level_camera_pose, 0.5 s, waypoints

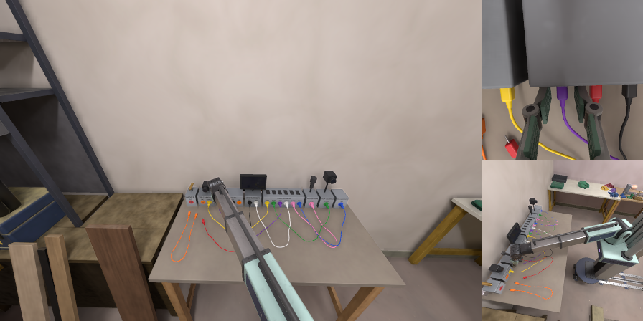R -142 799 807, 1 94 33, 100 0 -2, 30. Base. Camera 1691, 0 50 86, 100 0 0
R464700452501594533600500498030 B500500500

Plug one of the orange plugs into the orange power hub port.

R460692448501594533600500498030
